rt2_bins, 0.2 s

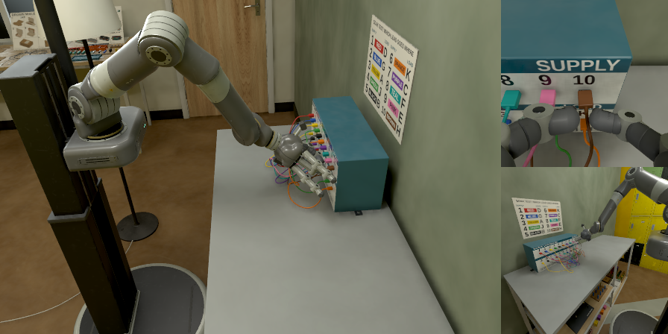R 751 -71 169, 85 -4 -53, -7 -100 -4, 8, tips 0 -17 158, 30 119 162, 0 15 160, -30 122 159. Base. Camera 477 -1133 893, 3 83 -55, 100 -7 -5

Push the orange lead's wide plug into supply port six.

0 128 128 128 128 128 128 242 128 128 128 128 131 126 128 128 128 128 128 128 128 128 128
